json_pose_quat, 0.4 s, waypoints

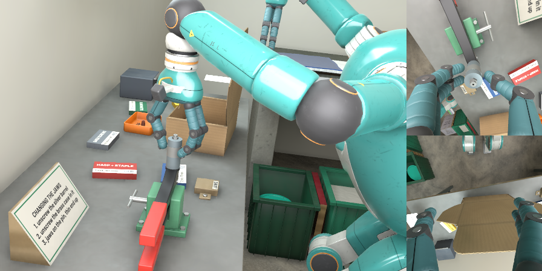R 364 -76 279, 0 0 -100, 0 100 0, 126, tips 0 -75 146, 12 74 147, -12 74 147. L 474 407 137, 0 1 -100, 96 -29 0, 32, tips 0 26 146, 12 -24 147, -12 -24 147. Base. Camera 261 1222 480, 18 -92 -35, -97 -23 10
{"right": {"position": [0.364, -0.076, 0.279], "rotation": [0.000, 0.001, 1.000, 0.000], "gripper": 0.126, "thumb": [0.000, -0.075, 0.146], "index": [0.012, 0.074, 0.147], "middle": [-0.012, 0.074, 0.147]}, "left": {"position": [0.474, 0.407, 0.137], "rotation": [0.002, -0.804, -0.595, -0.003], "gripper": 0.032, "thumb": [0.000, 0.026, 0.146], "index": [0.012, -0.024, 0.147], "middle": [-0.012, -0.024, 0.147]}, "base": [0.000, 0.000, 0.000]}

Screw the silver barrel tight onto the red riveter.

{"left": {"position": [0.474, 0.408, 0.137], "rotation": [0.003, -0.510, -0.860, -0.002], "index": [0.012, -0.025, 0.147]}}
